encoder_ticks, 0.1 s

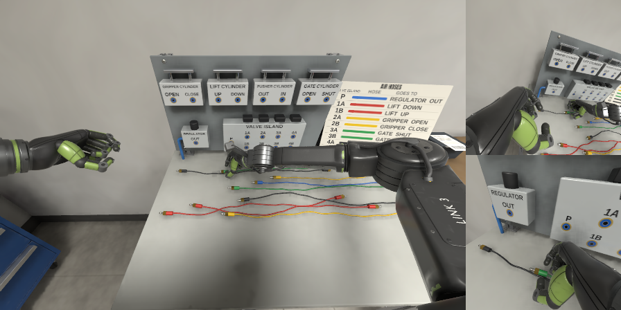R joints 91 26 -109 92 -130 35 -80, 571 20 869, -1 52 -86, 100 3 1, 15, tips 18 26 107, 17 68 108, 6 43 74, -10 40 66, -22 39 60. L joints -26 80 47 126 -79 51 -121, 409 268 1085, 14 -78 -61, -99 -17 -1, 15, tips 17 -25 107, 17 -68 108, 6 -44 74, -10 -40 66, -21 -39 60. Torso joints 365. Base. Camera 107 1 1343, 76 -1 -65, -2 -100 0
3082,2347,810,3093,574,2442,1135,15,18,26,107,17,68,108,6,43,74,-10,40,66,-22,39,60,1756,2960,2585,3487,1146,2633,672,15,17,-25,107,17,-68,108,6,-44,74,-10,-40,66,-21,-39,60,365,0,0,2048

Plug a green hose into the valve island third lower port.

3082,2339,802,3073,595,2422,1109,15,17,26,106,17,68,108,6,43,74,-10,40,66,-21,39,60,1756,2960,2585,3487,1146,2633,672,16,17,-25,107,17,-68,108,6,-44,75,-10,-40,66,-21,-39,60,365,0,0,2048
